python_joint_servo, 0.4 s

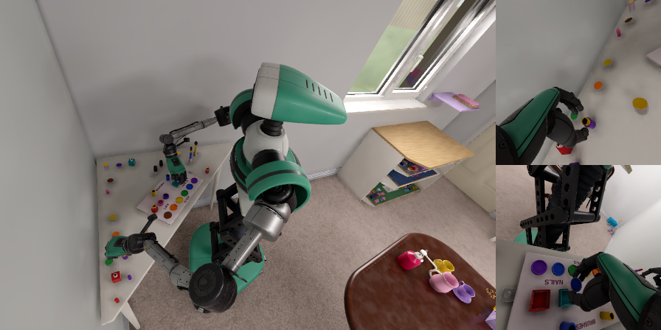R joints 14 50 -35 102 85 -84 -94, 307 -207 72, 0 0 -100, -52 86 0, 26, tips 15 26 124, 24 66 125, 6 66 125, -10 40 64, -22 39 58. L joints 63 48 -98 92 33 -34 55, 507 159 59, 2 -1 -100, -94 34 -2, 34, tips 14 -23 124, 24 -71 125, 6 -71 125, -10 -40 66, -21 -39 60. Torso joints 355. Base. Camera 292 571 1019, -28 -66 -70, -96 16 23
right.servo_j([0.245, 0.877, -0.606, 1.772, 1.484, -1.472, -1.647])
right.gripper.move(0.026)
right.move_thumb(0.015, 0.026, 0.124)
right.move_index(0.024, 0.066, 0.125)
right.move_middle(0.006, 0.066, 0.125)
right.move_ring(-0.010, 0.040, 0.064)
right.move_little(-0.022, 0.039, 0.058)
left.servo_j([1.104, 0.832, -1.702, 1.609, 0.570, -0.596, 0.965])
left.gripper.move(0.034)
left.move_thumb(0.014, -0.023, 0.124)
left.move_index(0.024, -0.071, 0.125)
left.move_middle(0.006, -0.071, 0.125)
left.move_ring(-0.010, -0.040, 0.066)
left.move_little(-0.021, -0.039, 0.060)
torso.move(0.355)
base.move(0.000, 0.000, 0.000)

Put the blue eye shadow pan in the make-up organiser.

right.servo_j([0.158, 0.899, -0.670, 1.840, 1.431, -1.448, -1.734])
right.gripper.move(0.022)
right.move_thumb(0.015, 0.028, 0.124)
right.move_index(0.024, 0.065, 0.125)
right.move_little(-0.021, 0.039, 0.058)
left.servo_j([1.104, 0.831, -1.702, 1.607, 0.571, -0.596, 0.965])
left.move_thumb(0.015, -0.022, 0.124)
left.move_index(0.024, -0.072, 0.125)
left.move_ring(-0.010, -0.040, 0.065)
